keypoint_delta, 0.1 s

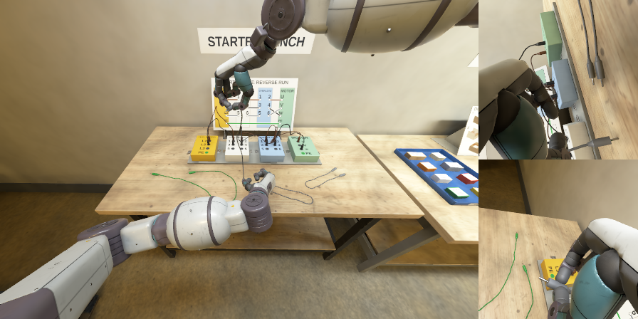R -22 222 467, -4 100 -6, -81 0 58, 0, tips 23 44 133, 28 69 135, 9 56 78. L 56 529 459, -45 42 79, -86 5 -51, 11, tips 24 -36 133, 26 -81 135, 9 -55 92. Base. Head 0 43. Camera 623, 0 68 73, 100 0 0

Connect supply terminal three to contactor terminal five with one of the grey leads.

R501500487t501508496i502492495m500500500 L489521494504498502496498498t500500500i500500500m500500500 B500500500 E501500
